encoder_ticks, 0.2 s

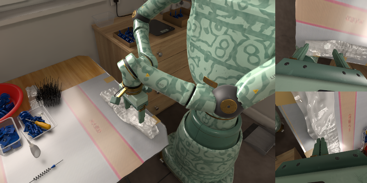R joints 10 54 -56 122 23 -76 3, 345 -257 726, 49 -3 -87, 87 -3 50, 2. L joints 48 -18 -59 68 73 -128 109, 407 -128 818, 0 0 -100, 0 -100 0, 80. Torso joints 322. Camera 675 274 1368, -43 -60 -67, -80 60 -3
2163,2667,1410,3437,2304,1180,2087,2,2594,1847,1372,2818,2873,591,3289,80,322

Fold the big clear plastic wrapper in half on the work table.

2164,2667,1410,3437,2304,1180,2087,5,2594,1847,1370,2817,2870,595,3288,82,322
